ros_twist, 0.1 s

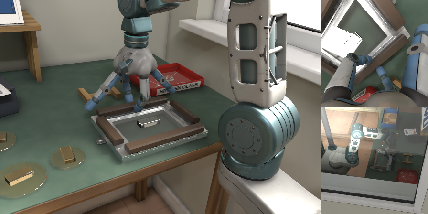R 553 113 836, 0 0 -100, 99 11 0, 25, tips 0 -22 157, 124 0 138, 0 22 157, -124 0 138. Camera -89 386 1203, 77 -43 -47, -45 -89 8

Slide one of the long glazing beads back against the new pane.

twist: {linear: {x: 0.000, y: 0.000, z: 0.000}, angular: {x: 0.00, y: 0.00, z: 0.00}}
gripper: {position: 0.006}
thumb: {thumb_x: 0.000, thumb_y: 0.000, thumb_z: 0.000}
index: {index_x: 0.000, index_y: 0.000, index_z: 0.000}
middle: {middle_x: 0.000, middle_y: 0.000, middle_z: 0.000}
ring: {ring_x: 0.000, ring_y: 0.000, ring_z: 0.000}
